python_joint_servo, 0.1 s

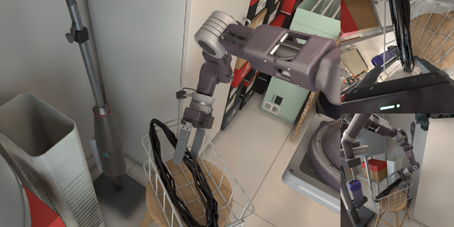R joints 18 102 -33 73 -109 -75 -89, 426 -69 633, -18 68 -71, -2 -72 -69, 110. Camera 195 368 1355, 38 -56 -74, -81 -58 3
arm.servo_j([0.320, 1.787, -0.570, 1.270, -1.902, -1.314, -1.556])
arm.gripper.move(0.110)

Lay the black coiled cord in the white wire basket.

arm.servo_j([0.303, 1.663, -0.591, 1.407, -1.946, -1.341, -1.591])
